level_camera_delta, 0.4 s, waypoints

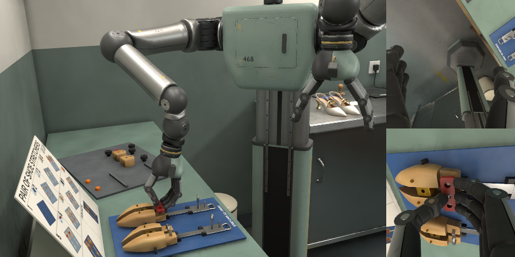R -117 518 1001, -24 97 -7, 92 25 30, 8, tips 0 -13 143, 23 13 146, 0 13 146, -23 12 146. L 288 222 780, 0 100 0, -89 0 45, 126, tips 0 76 145, 23 -74 147, 0 -74 147, -23 -74 147. Base. Camera 1429, -1 29 96, 100 4 0

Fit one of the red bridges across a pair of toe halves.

R500497500500501495492t500524485i500490497m500492497r500488495 L500500500500500500500 B500500500
